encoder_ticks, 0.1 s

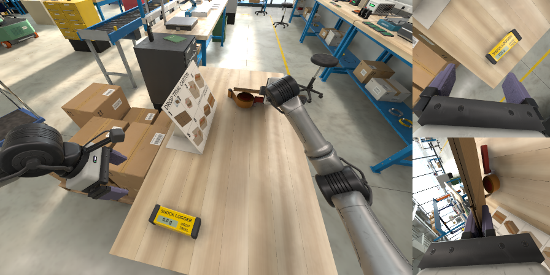R joints 59 35 -31 86 -164 82 131, 721 -387 262, 76 -33 -56, -51 23 -83, 8. L joints 102 55 -93 118 -72 69 -20, 462 174 250, 6 -42 -91, -99 -14 0, 94. Torso joints 280. Base. Head -12 50. Camera 236 -16 625, 63 -13 -77, -21 -98 0
2714,2444,1696,3024,181,2979,3538,8,3212,2671,985,3390,1224,2832,1816,94,280,0,0,2048,1911,2617

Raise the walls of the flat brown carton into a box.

2746,2413,1657,2994,187,2971,3544,1,3213,2672,986,3390,1226,2833,1817,94,278,-2,-4,2027,1910,2616
